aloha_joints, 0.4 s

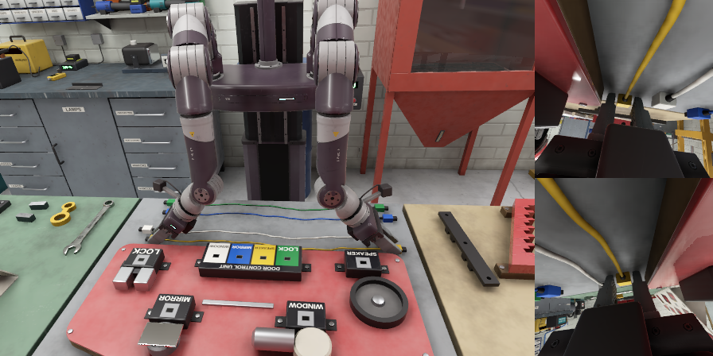R joints -14 68 33 72 -71 47 -8, 415 -263 19, 0 -71 -70, 100 0 1, 27. L joints -1 64 43 67 -82 46 -10, 416 342 19, 0 71 -70, -100 0 0, 26. Torso joints 875. Base. Camera 1075 132 618, -84 -12 -52, -11 99 -5
[-0.017, 1.109, 0.742, 1.165, -1.439, 0.802, -0.167, 0.28, -0.236, 1.192, 0.576, 1.257, -1.233, 0.824, -0.144, 0.28, 0.875, 0.000, 0.000, 0.000]

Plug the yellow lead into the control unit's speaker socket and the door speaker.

[-0.016, 1.110, 0.742, 1.165, -1.439, 0.802, -0.169, 0.00, -0.235, 1.186, 0.582, 1.260, -1.243, 0.820, -0.130, 0.00, 0.875, 0.000, 0.000, 0.000]
